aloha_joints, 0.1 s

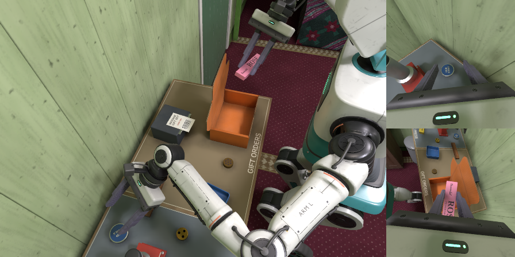R joints 107 36 -74 117 -77 72 5, 390 17 252, 23 54 -81, 97 -18 15, 35. L joints 69 72 -68 97 -143 86 86, 544 586 92, 39 63 -67, 87 -49 5, 80. Torso joints 261. Base. Camera 210 677 842, 31 -50 -81, -88 -47 -4
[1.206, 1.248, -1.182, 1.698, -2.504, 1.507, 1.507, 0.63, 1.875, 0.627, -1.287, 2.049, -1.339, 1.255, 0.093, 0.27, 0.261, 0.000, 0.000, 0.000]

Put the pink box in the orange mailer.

[1.239, 1.147, -1.172, 1.573, -2.495, 1.634, 1.553, 0.63, 1.791, 0.527, -1.340, 2.005, -1.349, 1.247, -0.016, 0.24, 0.261, 0.000, 0.000, 0.000]
